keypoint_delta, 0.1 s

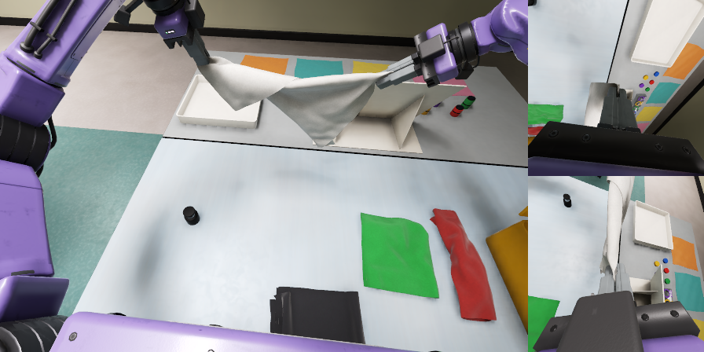R 265 300 477, -71 66 23, -11 -43 90, 6. L -139 270 518, 22 93 30, 2 -31 95, 3. Base. Head 6 54. Camera 684, 0 81 58, 100 0 0

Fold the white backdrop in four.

R501496502502499505503504495 L499502501501497505501500496 B500500500 E500500
